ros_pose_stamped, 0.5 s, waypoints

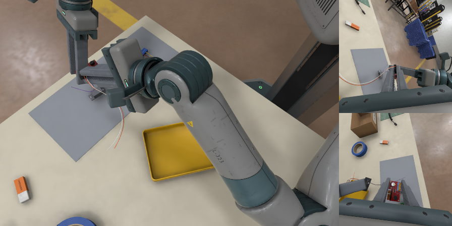R 758 112 126, 21 39 -90, 42 -86 -27, 39. L 715 170 195, 68 -50 -54, 24 -55 80, 8. Camera 603 511 657, -9 -44 -89, -99 14 3
right_pose: {position: {x: 0.7581, y: 0.1116, z: 0.1256}, orientation: {x: -0.955, y: -0.195, z: -0.145, w: 0.172}}
right_gripper: {position: 0.0388}
left_pose: {position: {x: 0.7145, y: 0.1695, z: 0.1948}, orientation: {x: 0.834, y: 0.274, z: 0.277, w: 0.390}}
left_gripper: {position: 0.0081}

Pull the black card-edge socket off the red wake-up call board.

right_pose: {position: {x: 0.7579, y: 0.1097, z: 0.0535}, orientation: {x: -0.937, y: -0.261, z: -0.227, w: 0.048}}
right_gripper: {position: 0.0001}
left_pose: {position: {x: 0.7475, y: 0.1993, z: 0.1777}, orientation: {x: 0.895, y: 0.097, z: 0.274, w: 0.339}}
left_gripper: {position: 0.0000}
